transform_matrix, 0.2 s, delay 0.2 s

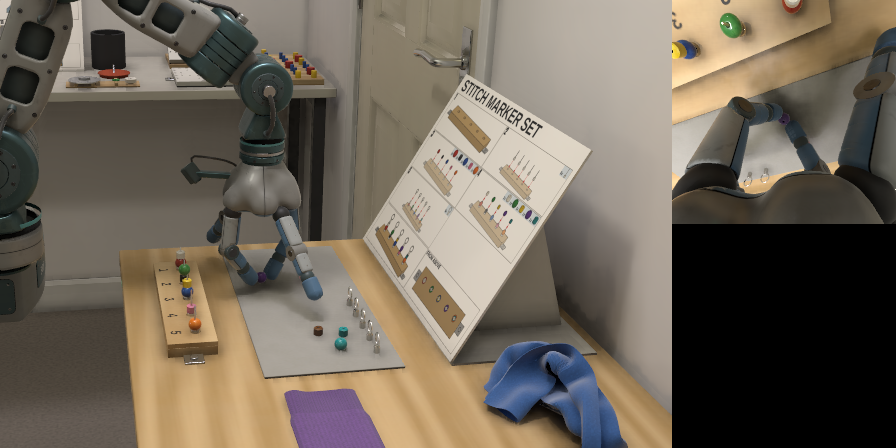R 467 -153 29, 1 0 -100, 92 40 1, 13, tips 0 -16 157, 121 0 141, 0 16 157, -121 0 141. Base. Camera 204 -1452 580, 26 90 -34, 97 -26 4
matrix: -0.396 0.918 0.006 0.467 0.918 0.396 0.001 -0.153 -0.001 0.006 -1.000 0.029; gripper: 0.013; thumb: 0.000 -0.016 0.157; index: 0.121 0.000 0.141; middle: 0.000 0.016 0.157; ring: -0.121 0.000 0.141
base: 0.000 0.000 0.000

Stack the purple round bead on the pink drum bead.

matrix: -0.396 0.918 0.005 0.417 0.918 0.396 0.002 -0.200 -0.001 0.005 -1.000 0.062; gripper: 0.009; thumb: 0.000 -0.015 0.157; middle: 0.000 0.014 0.157
